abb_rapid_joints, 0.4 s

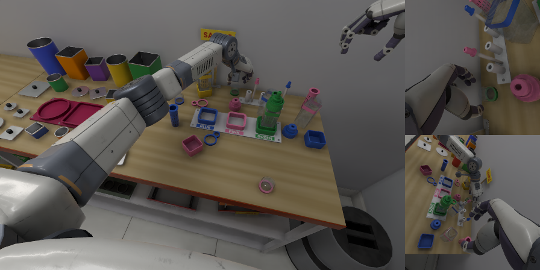R joints 107 42 -90 57 124 -84 -51, 647 -268 304, 0 0 -100, 34 94 0, 58, tips 15 10 125, 24 83 126, 7 83 125, -10 40 66, -21 39 59. L joints 76 3 -63 35 65 -50 -41, 796 25 69, 33 19 -93, -50 87 0, 54, tips 15 -12 124, 23 -81 125, 7 -81 125, -10 -40 66, -21 -39 60. Torso joints 645. Base. Camera 123 17 530, 60 14 -78, 23 -97 0
T_ROB_R: MoveAbsJ [107.2,41.5,-89.7,56.8,123.7,-84.0,-51.4], vmax, fine, tool0;
T_ROB_R: g_MoveTo 57.6;
T_ROB_R: Set_thumb [14.6,10.5,124.5];
T_ROB_R: Set_index [23.8,83.1,125.6];
T_ROB_R: Set_middle [6.6,83.2,125.0];
T_ROB_R: Set_ring [-10.1,40.2,65.8];
T_ROB_R: Set_little [-21.5,39.3,59.3];
T_ROB_L: MoveAbsJ [75.7,2.6,-63.0,35.1,65.0,-50.4,-41.0], vmax, fine, tool0;
T_ROB_L: g_MoveTo 53.9;
T_ROB_L: Set_thumb [15.4,-12.4,124.2];
T_ROB_L: Set_index [23.3,-81.1,125.4];
T_ROB_L: Set_middle [6.5,-81.3,125.4];
T_ROB_L: Set_ring [-9.8,-40.3,66.1];
T_ROB_L: Set_little [-21.4,-39.0,59.7];
Set_torso [645.4];
Set_base [0.0,0.0,0.0];

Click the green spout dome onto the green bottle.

T_ROB_R: MoveAbsJ [108.5,42.8,-92.2,57.2,124.1,-82.1,-49.6], vmax, fine, tool0;
T_ROB_R: g_MoveTo 57.8;
T_ROB_R: Set_thumb [14.6,10.2,124.5];
T_ROB_R: Set_index [23.7,83.3,125.6];
T_ROB_R: Set_middle [6.6,83.0,125.0];
T_ROB_R: Set_ring [-10.1,40.1,65.6];
T_ROB_R: Set_little [-21.2,39.5,59.4];
T_ROB_L: MoveAbsJ [75.7,2.6,-63.0,35.2,65.0,-50.5,-40.9], vmax, fine, tool0;
T_ROB_L: g_MoveTo 53.8;
T_ROB_L: Set_thumb [15.5,-12.1,124.2];
T_ROB_L: Set_middle [6.5,-82.0,125.4];
T_ROB_L: Set_ring [-9.8,-40.3,65.3];
T_ROB_L: Set_little [-20.8,-39.2,59.2];
